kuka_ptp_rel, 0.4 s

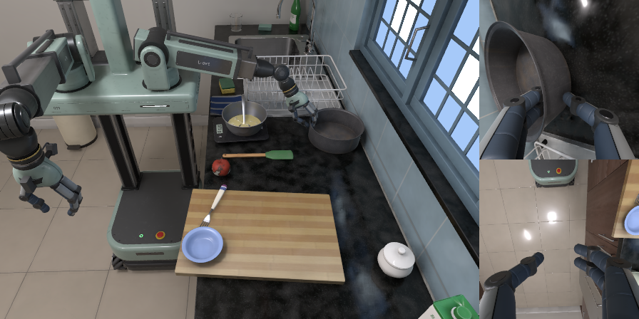R joints -17 103 258 0 -103 -73, 680 29 1096, 0 0 -100, 0 100 0, 46, tips 0 -32 146, 12 31 147, -12 31 147. L joints 91 77 41 21 -46 -37, 105 749 884, 25 53 -81, -34 -73 -59, 10, tips 0 14 146, 12 -13 147, -12 -13 147. Torso joints 679. Camera 1162 439 1689, -73 2 -69, 3 100 -1

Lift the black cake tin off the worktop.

R: GRIP(46.5)
L: GRIP(0.0)
L: SET_thumb({thumb_x 0.0, thumb_y -18.8, thumb_z -8.5})
L: SET_index({index_x 0.0, index_y 13.7, index_z -6.1})
L: SET_middle({middle_x 0.0, middle_y 13.7, middle_z -6.1})
